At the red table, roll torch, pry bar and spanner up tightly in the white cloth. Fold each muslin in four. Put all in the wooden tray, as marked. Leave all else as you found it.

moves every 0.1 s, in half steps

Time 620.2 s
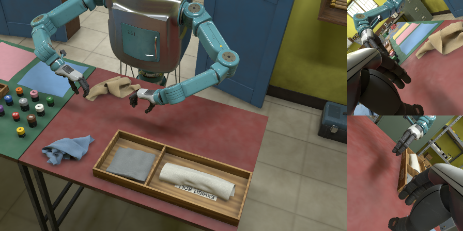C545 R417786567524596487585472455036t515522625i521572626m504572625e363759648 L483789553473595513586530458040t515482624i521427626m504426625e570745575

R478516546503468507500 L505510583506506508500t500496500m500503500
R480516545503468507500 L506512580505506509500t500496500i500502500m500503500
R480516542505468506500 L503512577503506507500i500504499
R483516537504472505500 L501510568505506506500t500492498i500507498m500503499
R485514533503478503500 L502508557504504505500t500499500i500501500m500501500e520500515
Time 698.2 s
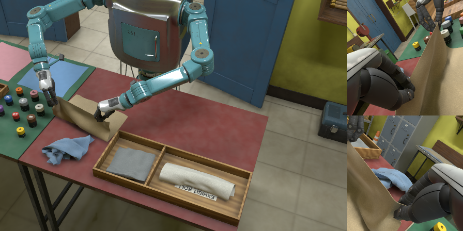C545 R393789554527594477510474404000t513539626i519549625m505549626e357754656 L446790534469594511591526532000t514454622i520447625m504446625e544737567

R513500541483496504500 L513508538489500514500
R514504543484498503500 L514510540489500512500
R514506546484498503500 L515512541489500512500e535484505
R512508544484496503500 L514514543487502513500e525472503
R514510543484496503500 L512516544489502514500e504444499
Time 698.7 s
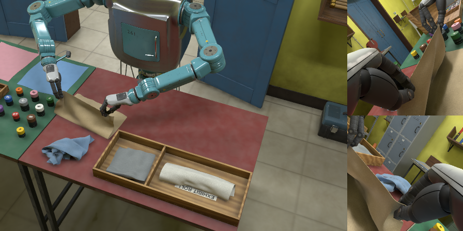C545 R396790565525590464514460409000t513539626i519549625m505549626e354755670 L449793544457590501587541528000t514454622i520447625m504446625e554734568

R514514540485498504500 L513518541492502512500e482426497
R513516538487498503500 L515516534492500509500
R512520537488498502500 L516520533492500509500
R513520536490498503500 L515522531492500509500e508506501
R512522534488498504500 L514522533492500506500e517526502
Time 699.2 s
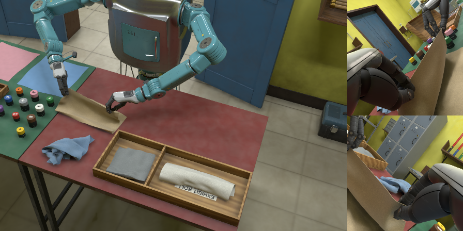C545 R399795575522586454516450415000t513539626i519549625m505549626e354758682 L452798553449586494583551524000t514454622i520447625m504445625e552723568

R511522530488498504500 L512522531492500506500e522532502
R510524528491498502500 L511520530493500508500e524536504
R509526527493498501500 L510520525495500507500e522538505
R508524522494498502500 L509518521495500504500e519534505
R506526521494498502500 L508520522495500504500e514530504
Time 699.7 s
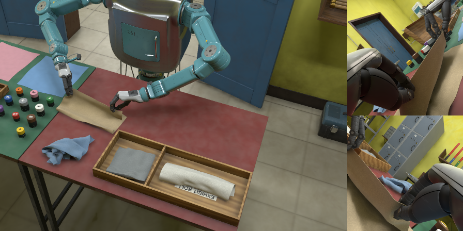C545 R402801581521583448519444419000t513539626i519549625m505549626e357763690 L455803560445583489580556521000t514454622i520447625m504445625e557732569

R507526518494500502500 L508520519497500505500e511526504
R507526518495500504500 L508518519497500505500e515526506
R507524518495500504500 L508518519497502503500e513530507
R505522516494498502500 L507518518497502503500e513530507
R504520515 L505516516497500503500e511526507
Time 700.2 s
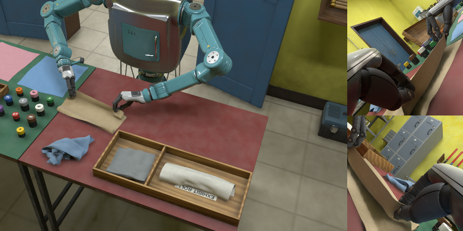C545 R403807586520580444521441422000t513539626i519549625m505549626e361769696 L456808565442580487578559519000t514454622i520447625m504445625e560740570

R503516513497500503500 L504512512e511522507
L503506507498500501500e507514505
R501504504
R500502500
hold
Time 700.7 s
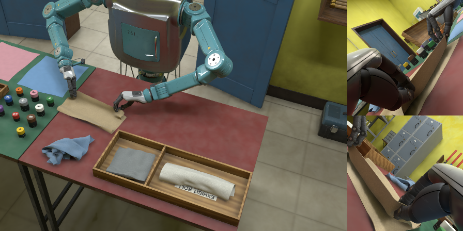C545 R404809587519580443521440423000t513539626i519549625m505549626e363771698 L457809567442580486578560518000t514454622i520447625m504445625e562743571

hold
R499492496502500499500 L498490491502500499500
R498482491503500497500 L495480484503500497500
R496474488506500498500 L491474479505500496500
R496472485507500497500 L491470476505498493500
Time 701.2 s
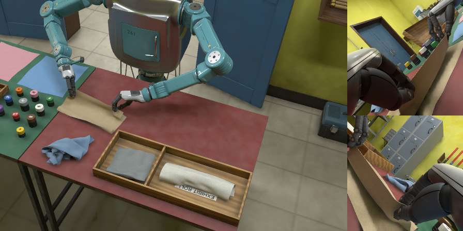C545 R403805585520581446520442421000t513539626i519549625m505549626e360769696 L456805563443581488579558520000t514454622i520447625m504445625e561740571

R495470484507500497500 L490466472507498492500
R495468481507500497500 L489464470507500492500
R494466477509500498500 L486466467508500491500
R491468473510502497500 L485466463510500490500
R489470470512504496500 L485466459510500490500
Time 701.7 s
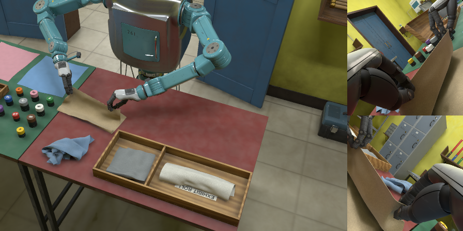C545 R402797579522585452518449416000t513539626i519549625m505549626e355761688 L453796555450587494584549524000t514454622i520447625m504445625e558730569

R489470468513504494500 L483466457510500490500
R490470465512504496500e490474459 L482468455511500488500
R488472463511504494500 L482468455511502488500
R488474466511504494500 L483472457511502488500
R491478466512504496500 L485478459511502488500
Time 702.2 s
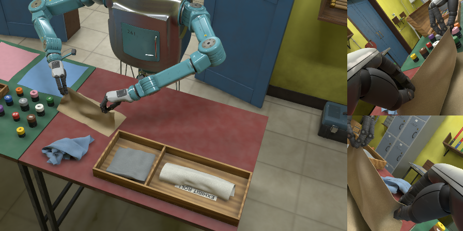C545 R399790570525589461512457410000t513539626i519549625m505549626e353755677 L448788544460591504589538527000t514454622i520447625m504446625e552725568

R489482468512506496500 L485480459510502490500
R489486468512506496500 L485484459510502490500
R489488468512506496500 L483488460511502488500
R491490466510508497500 L483490460511502488500
R489492468510508497500 L484490461508502488500
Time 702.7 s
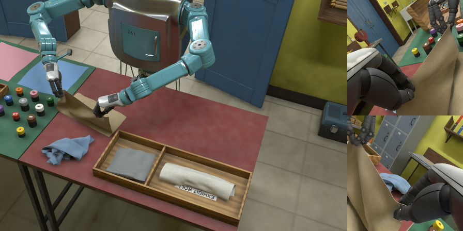C545 R396787562526592469505467406000t513539626i519549625m505549626e354755668 L444784533470594514592525528000t514454622i520447625m504445625e542728567

R490492469510506497500 L485492463508502488500
R491496473509506498500 L486496467510502490500
R492500478509506498500 L487504472508502491500
R495504484 L491510479505502493500
R497506487503504500500 L493516482502502496500
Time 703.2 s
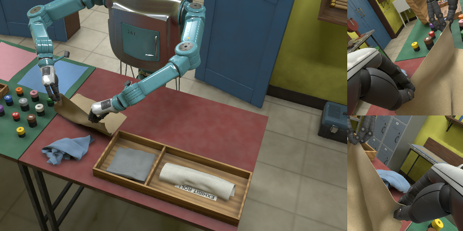C545 R395787556526593475500474403000t514539626i519549625m505549626e357755660 L442785526478595522595516528000t514454622i520447625m504446625e529731567

R497508490503504500500 L496518485502502496500
R498508491503504500500 L496520488502502496500
R498508494 L495518491e474524503
R496508495502502499500 L498514494500500497500e481522502
L499508496
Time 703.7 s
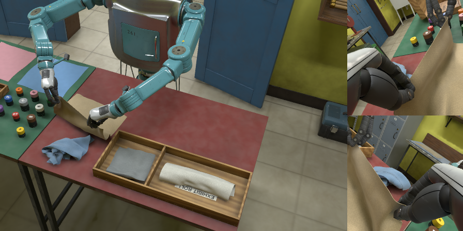C545 R394789554526594476497476403000t514539626i519549625m505549626e358756658 L441790524481595523596513527000t514454622i520447625m504445625e521736568

hold
hold
hold
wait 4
R502498509497500503500 L505500509497500503500
R505498519495498504500 L508502519495502507500
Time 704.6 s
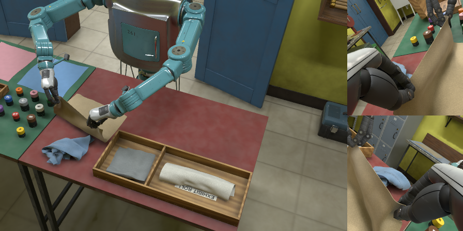C545 R394789555525594475498475403000t514539626i519549625m505549626e357756659 L441790524480595522595513527000t514454622i520447625m504446625e523736568

R507496528491496505500 L511502530492502512500
R508498532488496504500 L513502536489500514500
R509502537488496504500 L515504541487500516500
R510504538487494506500 L517506543488502517500
R509506539485494504500 L517510543490502516500
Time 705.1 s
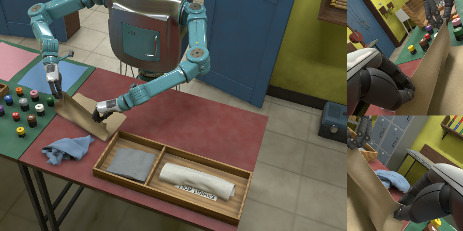C545 R396789563522592467503465406000t513539626i519549625m505549626e355756668 L444791534469594513593528523000t514454622i520447625m504445625e542737567

R509510539485496504500 L517514543490500516500e553508506
R510516538487496506500 L517516543487500516500
R510516538485496507500 L517518540487500516500
R510520535487494506500 L517522540489500514500
R509520534488494504500 L516522539491500515500
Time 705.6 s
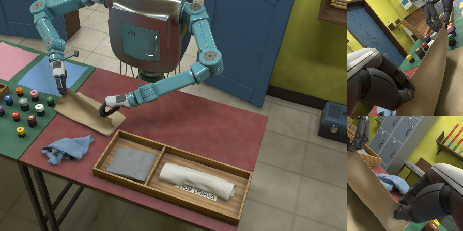C545 R399792573519588456508453412000t513539626i519549625m505549626e354758680 L448795544456590502588543519000t514454622i520447625m504445625e554740569

R511522532490496503500 L515522534492500512500
R510524531491496505500 L515522534493502511500
R508526529491496505500 L514524533493502511500
R509526527491496505500 L512524531493500511500
R507528525493498503500 L511524527493500508500
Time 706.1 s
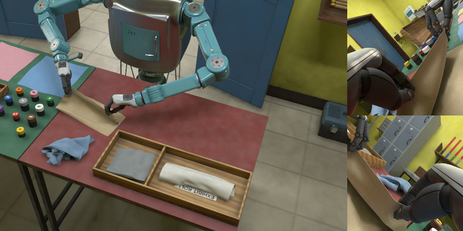C545 R401798580517584449514446417000t513539626i519549625m505549626e356762689 L451800553446584496583553515000t514454622i520447625m504445625e562750573

R506528521493498503500 L509524524495500507500
R507528518494498502500 L508524519497500505500
R505528516494498502500 L507522518497500505500
R504528517494498502500 L505520516495500504500
R504526515494498502500 L505520516495500504500
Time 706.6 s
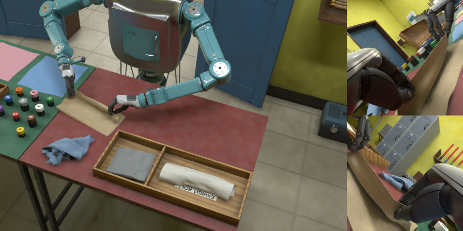C545 R403806585516581444516442420000t513539626i519549625m505549626e361769696 L453806558442581493580558513000t514454622i520447625m504445625e566759578

R503522513 L506518513497500505500
R503518510497500503500 L506516511
R502512506 L504508505498500501500
L501502502
hold
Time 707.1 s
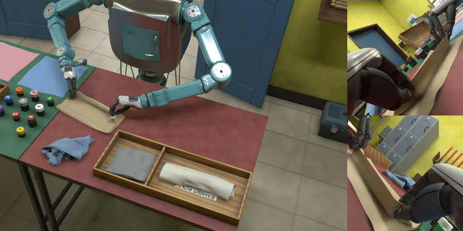C545 R403810587515580442517440422000t513539626i519549625m505549626e364772699 L454809560441580491579560512000t514454622i520447625m504445625e568765582

hold
hold
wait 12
R501500502499500498500 L501500502500496500500
L501500504500492503500
R501502504497502500500 L501500504500488503500
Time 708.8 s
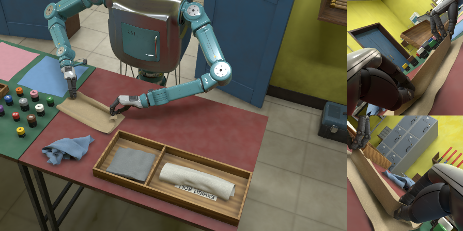C545 R403810587516580441517439422000t513539626i519549625m505549626e364773699 L454809561440579489578561515000t514454622i520447625m504445625e568762581

R502502506496504501500 L504502505500484503500
R504502505494504499500 L505502503498480501500
R504502505 L505504506498480501500
R504502505496502501500 L504504505500480503500
R504500505496504501500 L504504505498482504500
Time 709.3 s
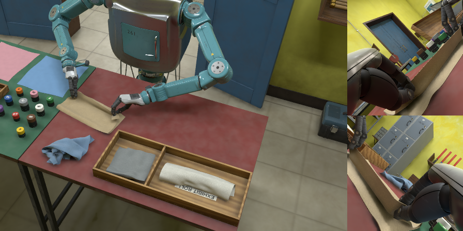C545 R404810588514577438514436424000t513539626i519549625m505549626e368777703 L455810562441578478573563527000t515454622i520447625m504445625e566756577

R503502507494504499500 L505502506497482503500
R502502506 L505502506498480501500
R501504504497502500500 L504502505500480503500
R501502504496504501500 L504502505498480504500
R502502506496504501500 L504502505498482504500
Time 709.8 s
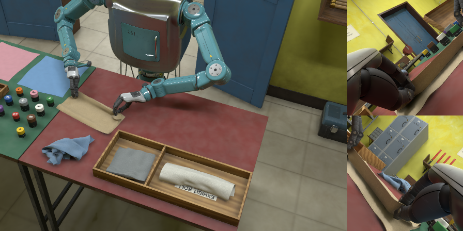C545 R405810590512575434512433426000t513539626i519549625m505549626e373781706 L456810563444576467565565538000t515454622i520447625m504445625e564759577

R502502506496504501500 L504502505500482503500
R501502504 L503500503498484501500
R500502503497502500500 L503500503498488501500
hold
hold
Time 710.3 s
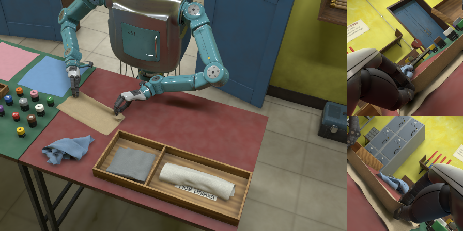C545 R406811590510573432510432428000t513539626i519549625m505549626e378784709 L456811564446575461560566544000t515454622i521447625m504445625e562762578

L500500497
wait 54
R501500502 L500498500498498501500
R503498500t503521492e490494498 L500496500
Rt503516494i501493497m500496497e489494496 L500496500t502496499i500505498m500503499
R500498500t502509497i501499499m499499498 Lt501504501i500499499m500499499
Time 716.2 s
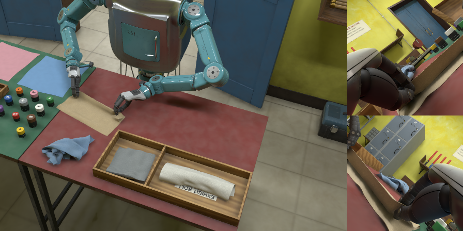C545 R406810590510573432510432428000t514539626i520549625m505549626e377783708 L456810564446574460560567544000t514454622i521447625m504445625e562763578

Rt502498499i501508501m499508500 L498498501t501510502i500495500m500497500
R500498500t501497499i500511501m500510500 L498498501t501510502i500495501m500497500
Rt502497498i501513500m500509500 Li500495502
Ri501512500m500504500 Lt500503501i500498501
Rt500499500i500503499
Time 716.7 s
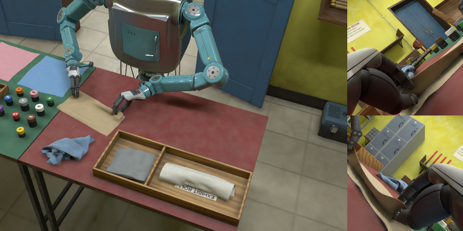C545 R406810590510573432510432428009t515535624i521560625m504559625e376783708 L456810564446574460560567544008t515465624i521441626m504442625e562763578

Rt500498501i500501500m500502500 Lt500502500i500499499m500498500
Ri500498500 Lt500502500
Rm500501500
hold
Rt500499500i500501500m500501500 Lt500501500i500498500m500498500
Lt500501500
Lm500499500
L500498500t500501500
hold
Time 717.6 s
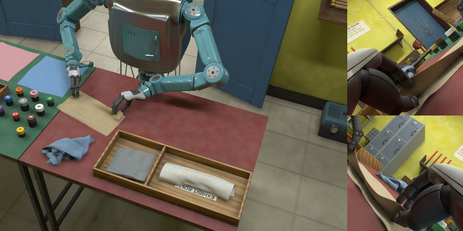C545 R406810590510573432511432428014t515533625i521562626m504562625e376783708 L456810564446574460560567544014t515468624i521438625m504438625e562763578

hold
hold
R501498504 L503500503
R500498510501498502500 L506500508500502500500
R501500514 L512502511
R503500516500496500500 L514502514500504500500
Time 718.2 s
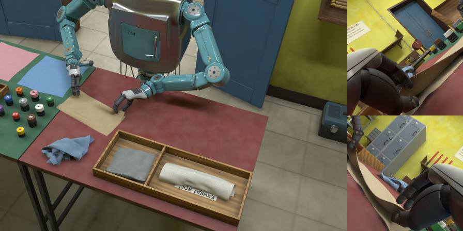C545 R406810592511573433512432427014t515532625i521562626m504562625e376782710 L457810566446574461560567543015t515468624i521438625m504438625e564762579

R503500516 L515500516500504500500
R503500516500496500500 L514500517500504500500
R503500516500496500500 L514500514500504500500
R502500519500496500500 L514500514500504500500
R502498519 L514500517500504500500
